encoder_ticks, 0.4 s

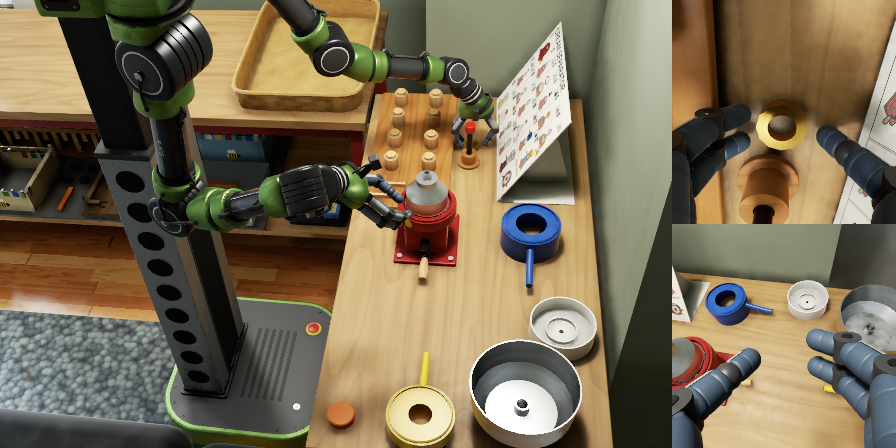R joints 20 -15 140 62 -100 61, 472 -189 1121, 74 20 -64, 26 -96 0, 34, tips 0 -26 145, 12 25 147, -12 25 147. L joints 26 22 48 27 -37 138, 600 436 765, -2 0 -100, 100 1 -2, 49, tips 0 33 145, 12 -32 147, -12 -33 147. Torso joints 735. Base. Camera 614 -1252 2190, -17 68 -72, 98 16 -9
2275,1872,3639,2751,907,2747,34,0,-26,145,12,25,147,-12,25,147,2344,2302,2599,2356,1626,3614,49,0,33,145,12,-32,147,-12,-33,147,735,0,0,2048

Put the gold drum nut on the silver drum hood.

2275,1872,3640,2750,907,2747,34,0,-26,145,12,25,147,-12,25,147,2347,2311,2565,2387,1646,3578,37,0,29,144,12,-29,146,-12,-28,146,734,0,0,2048
